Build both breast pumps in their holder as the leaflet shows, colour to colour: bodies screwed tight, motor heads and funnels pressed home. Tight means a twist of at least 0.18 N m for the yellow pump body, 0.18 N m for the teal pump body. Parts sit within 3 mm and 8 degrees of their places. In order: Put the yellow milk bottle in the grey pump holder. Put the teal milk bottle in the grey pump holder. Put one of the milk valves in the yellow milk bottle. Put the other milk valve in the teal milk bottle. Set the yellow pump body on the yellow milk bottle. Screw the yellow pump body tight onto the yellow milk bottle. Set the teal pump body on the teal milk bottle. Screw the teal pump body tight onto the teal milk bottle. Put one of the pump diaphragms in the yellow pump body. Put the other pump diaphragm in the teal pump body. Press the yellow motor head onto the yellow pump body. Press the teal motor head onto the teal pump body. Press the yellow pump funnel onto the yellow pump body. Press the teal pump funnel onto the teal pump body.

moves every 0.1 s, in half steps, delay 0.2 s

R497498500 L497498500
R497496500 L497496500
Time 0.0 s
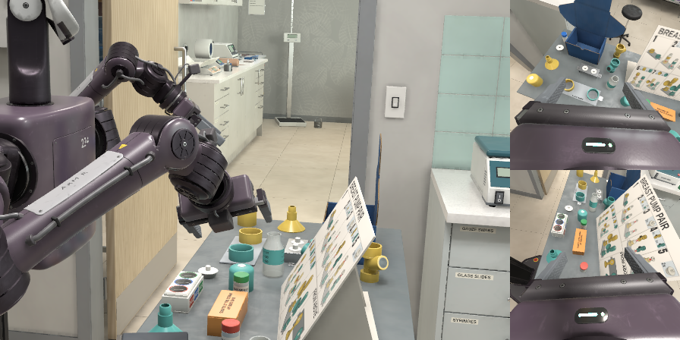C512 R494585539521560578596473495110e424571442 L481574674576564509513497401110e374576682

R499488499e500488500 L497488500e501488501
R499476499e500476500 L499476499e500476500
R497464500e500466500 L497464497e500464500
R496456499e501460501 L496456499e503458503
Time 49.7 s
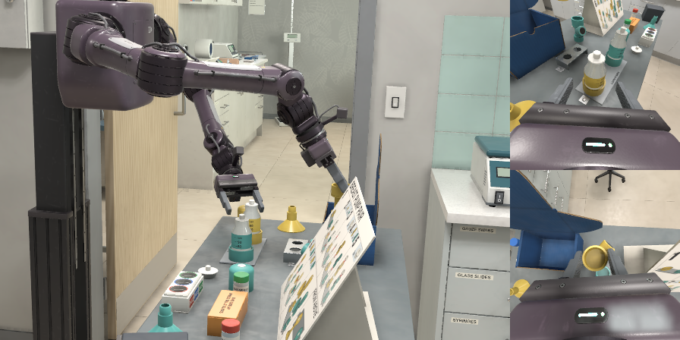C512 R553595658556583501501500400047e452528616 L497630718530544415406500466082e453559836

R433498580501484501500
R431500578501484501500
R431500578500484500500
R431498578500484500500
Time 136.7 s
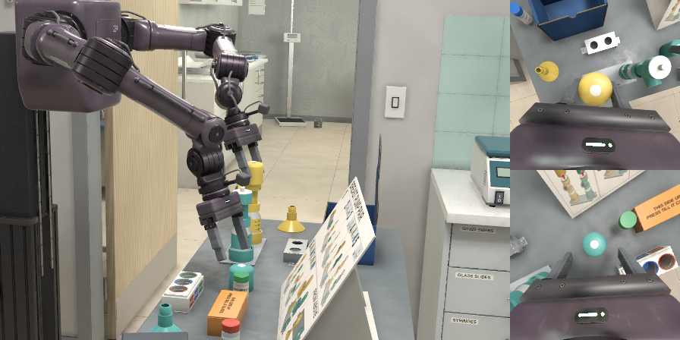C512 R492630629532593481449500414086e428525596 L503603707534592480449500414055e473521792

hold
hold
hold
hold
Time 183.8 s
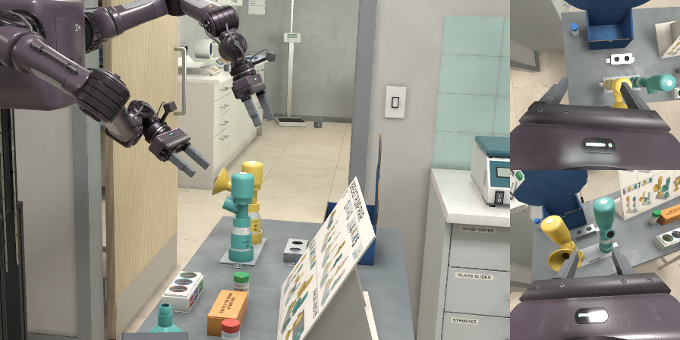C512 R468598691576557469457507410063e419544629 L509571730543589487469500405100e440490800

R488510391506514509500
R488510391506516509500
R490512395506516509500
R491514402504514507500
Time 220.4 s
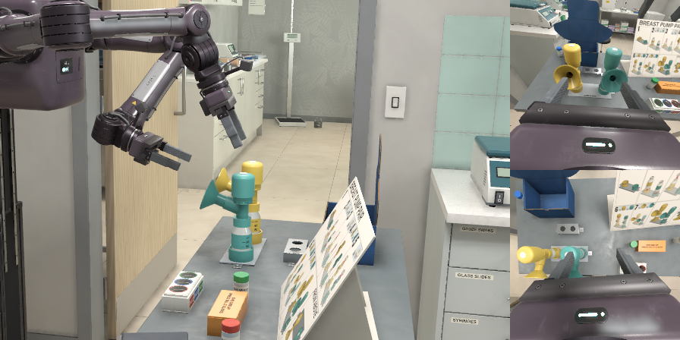C512 R494571651544590497493500400080e407507606 L458593694593534485484499401101e449521754

done
